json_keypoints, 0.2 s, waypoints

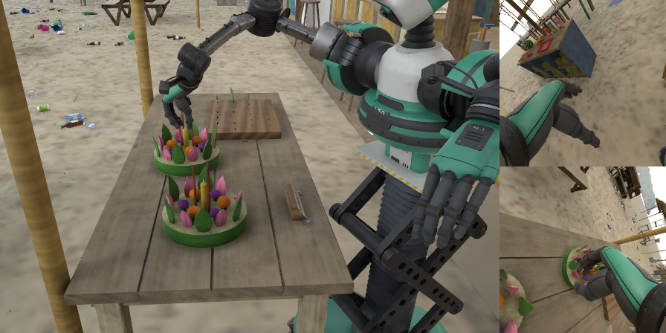R 516 -336 184, -26 -7 -96, 49 -87 -7, 23, tips 15 28 124, 24 66 125, 6 66 125, -10 40 66, -22 39 60. L 349 401 281, -1 0 -100, -94 -34 0, 96, tips 15 12 123, 21 -106 124, 4 -106 125, -13 -107 122, -28 -104 102. Base. Camera 804 749 612, -37 -81 -45, -91 41 0
{"right": {"points": [546.9, -328.1, 299.4, 505.1, -317.3, 185.4, 526.0, -354.9, 182.3], "thumb": [15.0, 27.7, 124.3], "index": [24.1, 65.8, 125.4], "middle": [6.5, 66.0, 125.1], "ring": [-9.6, 40.0, 66.4], "little": [-21.7, 39.0, 59.7]}, "left": {"points": [349.8, 400.2, 400.9, 294.7, 380.6, 281.1, 403.6, 420.6, 280.7], "thumb": [15.1, 12.0, 123.1], "index": [21.1, -105.7, 124.2], "middle": [4.0, -106.2, 125.3], "ring": [-12.5, -106.9, 121.5], "little": [-28.1, -104.4, 102.2]}, "base": [0.0, 0.0, 0.000]}

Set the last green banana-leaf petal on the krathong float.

{"right": {"points": [550.2, -336.6, 304.1, 507.1, -332.4, 190.1, 533.6, -366.4, 187.0], "thumb": [15.1, 27.9, 124.3], "index": [24.1, 65.3, 125.3], "middle": [6.4, 65.6, 125.1], "ring": [-9.6, 40.1, 66.5], "little": [-20.8, 39.3, 60.1]}, "left": {"points": [350.0, 400.0, 400.9, 295.0, 380.4, 281.1, 403.8, 420.4, 280.7]}, "base": [0.0, 0.1, 0.000]}
